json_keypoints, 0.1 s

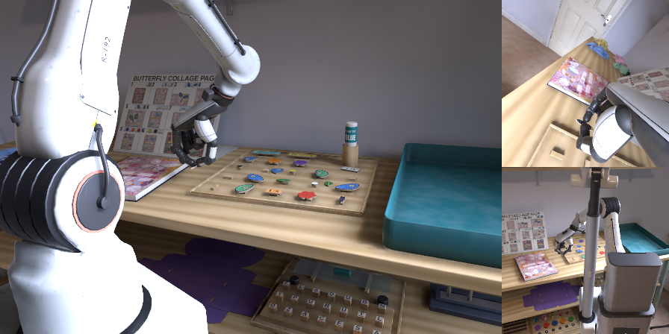R 496 295 52, 1 -1 -100, -26 96 -1, 0, tips 25 53 154, 26 80 156, 9 64 89, -14 60 80, -31 60 72. Base. Camera -88 -465 353, 69 66 -31, 68 -73 -4
{"arm": {"points": [495.3, 296.2, 172.3, 498.7, 285.3, 52.5, 493.4, 304.6, 52.2], "thumb": [24.6, 53.2, 154.5], "index": [26.4, 79.6, 156.4], "middle": [9.3, 63.8, 89.0], "ring": [-14.1, 59.8, 80.1], "little": [-31.2, 59.7, 72.5]}, "base": [0.0, 0.0, 0.000]}

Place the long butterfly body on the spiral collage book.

{"arm": {"points": [497.3, 347.5, 176.2, 500.5, 337.7, 56.2, 496.3, 357.3, 56.2], "thumb": [25.3, 57.1, 152.4], "index": [27.0, 75.4, 154.4], "middle": [9.3, 63.9, 88.8], "ring": [-15.1, 61.6, 79.1], "little": [-30.7, 59.7, 72.3]}}
